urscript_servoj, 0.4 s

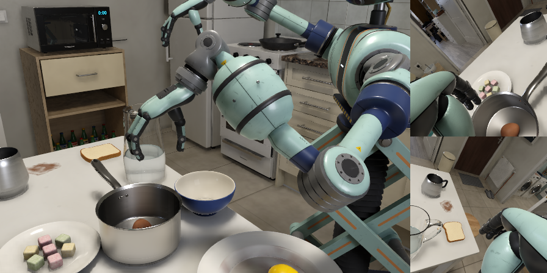R joints 116 14 -83 83 -102 93 -112, 576 12 367, 0 0 -100, 100 0 0, 96, tips 15 -12 123, 21 106 124, 4 106 125, -13 107 122. L joints 49 56 -17 109 43 -106 45, 545 435 213, 1 0 -100, -89 -46 -1, 70, tips 15 -4 125, 21 -89 125, 4 -89 126, -12 -90 122. Torso joints 279. Camera 359 1085 500, 13 -92 -37, -99 -14 0
servoj([2.0209, 0.2466, -1.4408, 1.4550, -1.7807, 1.6251, -1.9533]) # right
rq_move(0) # right
set_thumb([0.015, -0.012, 0.123]) # right
set_index([0.021, 0.106, 0.124]) # right
set_middle([0.004, 0.106, 0.125]) # right
set_ring([-0.013, 0.107, 0.122]) # right
servoj([0.8553, 0.9813, -0.2929, 1.9024, 0.7555, -1.8563, 0.7780]) # left
rq_move(70) # left
set_thumb([0.015, -0.004, 0.125]) # left
set_index([0.021, -0.089, 0.125]) # left
set_middle([0.004, -0.089, 0.126]) # left
set_ring([-0.012, -0.090, 0.122]) # left
set_torso([0.279])

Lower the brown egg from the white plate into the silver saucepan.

servoj([2.0219, 0.2467, -1.4403, 1.4543, -1.7803, 1.6256, -1.9539]) # right
servoj([0.8688, 1.0068, -0.3140, 1.9193, 0.7874, -1.8583, 0.8040]) # left
rq_move(69) # left
